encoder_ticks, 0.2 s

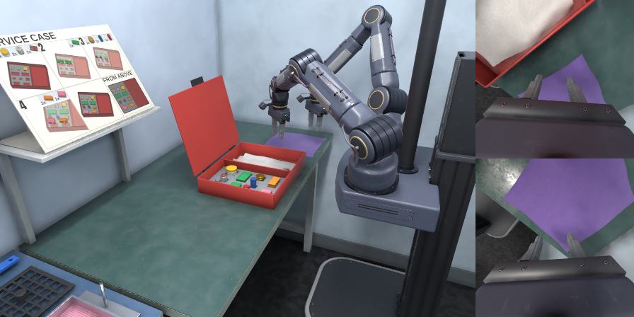R joints 39 20 19 120 -47 39 -35, 365 -359 98, 4 -6 -100, 76 -65 7, 50. L joints -39 74 8 55 -25 63 105, 491 -207 98, 6 -5 -100, 76 -64 7, 50. Torso joints 485. Base. Camera 7 1180 657, 40 -81 -42, -90 -43 -3
2493,2281,2269,3409,1517,2492,1651,50,1602,2889,2136,2676,1760,2763,3246,50,485,0,0,2048

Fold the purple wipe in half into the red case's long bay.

2522,2320,2281,3333,1521,2532,1508,50,1581,2916,2119,2632,1784,2790,3331,50,485,0,0,2048
